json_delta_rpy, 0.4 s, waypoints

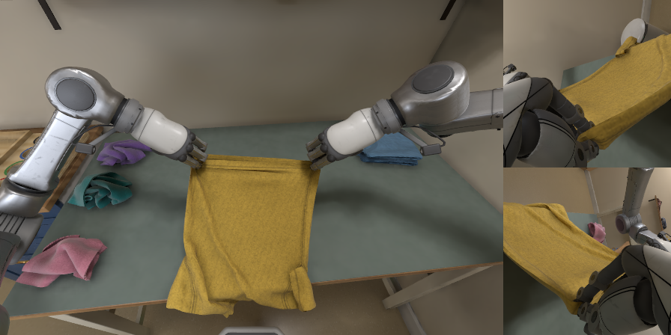R 494 -156 1003, 48 26 -84, -47 88 0, 0, tips 20 60 129, 28 66 138, 6 46 130, -11 51 131. L 495 136 1003, 47 -26 -84, 49 87 0, 0, tips 19 -53 131, 26 -63 137, 6 -58 135, -12 -52 131. Base. Head 0 46. Camera 136 0 1347, 69 0 -72, 0 -100 0

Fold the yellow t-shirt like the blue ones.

{"right": {"position": {"x": 1.6, "y": -0.3, "z": -0.8}, "rotation": {"roll": -0.1, "pitch": 0.0, "yaw": 0.0}, "thumb": {"thumb_x": 2.2, "thumb_y": 21.3, "thumb_z": -13.5}, "index": {"index_x": -7.9, "index_y": -30.6, "index_z": -13.1}, "middle": {"middle_x": 0.0, "middle_y": -0.2, "middle_z": -0.8}, "ring": {"ring_x": 0.0, "ring_y": 0.4, "ring_z": 0.0}}, "left": {"position": {"x": 1.7, "y": 0.3, "z": -0.7}, "rotation": {"roll": 0.1, "pitch": 0.1, "yaw": 0.0}, "thumb": {"thumb_x": 3.1, "thumb_y": -26.4, "thumb_z": -16.0}, "index": {"index_x": -5.3, "index_y": 28.5, "index_z": -13.0}, "middle": {"middle_x": -0.2, "middle_y": 9.6, "middle_z": -5.3}, "ring": {"ring_x": 0.0, "ring_y": 0.1, "ring_z": 0.0}}, "base": {"forward": -0.4, "left": 0.0, "turn_left": 0.0}}
